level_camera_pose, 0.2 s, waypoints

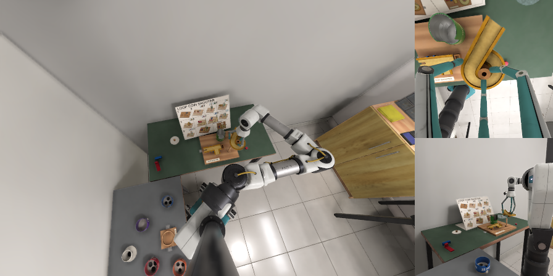R 216 908 408, 0 100 0, 92 0 -40, 57, tips 0 -63 200, 17 12 200, -18 10 201. Base. Head -48 64. Camera 1049, 0 90 43, 100 0 0
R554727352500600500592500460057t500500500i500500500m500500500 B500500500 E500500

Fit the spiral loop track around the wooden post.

R550726350499600500598501479042t500507500i493494498m507495498 E501500
